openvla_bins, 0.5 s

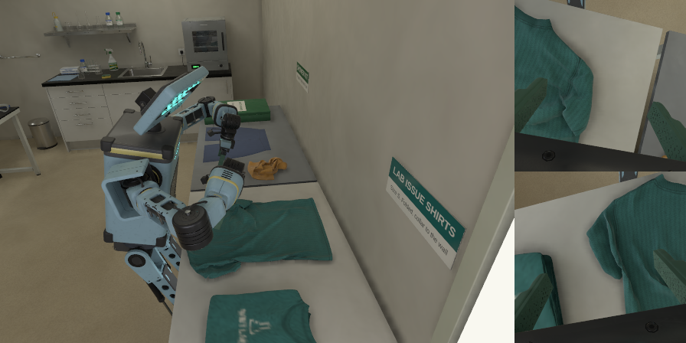R -149 168 1236, -30 85 44, -10 -49 87, 110. L -185 -60 1631, -31 84 44, -9 -49 87, 109. Base. Camera 1042, -3 -87 -50

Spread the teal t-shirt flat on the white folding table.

133 169 152 130 140 108 186 160 167 154 131 140 106 181 128 128 128
